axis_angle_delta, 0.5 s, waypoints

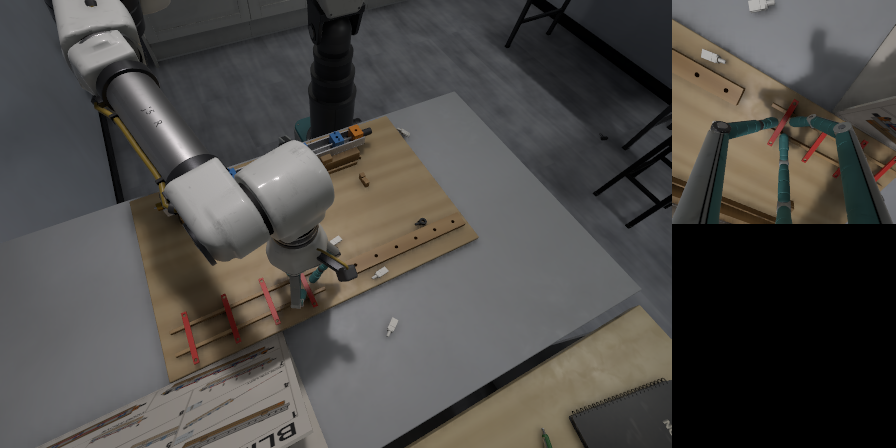R 654 -370 37, 0 0 -100, 1 -100 0, 20, tips 0 -17 199, 14 8 199, -14 8 199. Base. Camera 851 -419 607, -43 23 -87, 43 90 3

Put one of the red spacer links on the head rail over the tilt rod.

position: 0.0 0.0 -0.5; rotation: 0.16 -0.97 -0.19 0.1; gripper: 1.1; thumb: 0.0 0.5 0.0; index: -0.4 -0.2 0.0; middle: 0.4 -0.2 0.0
base: 0.0 0.0 0.0
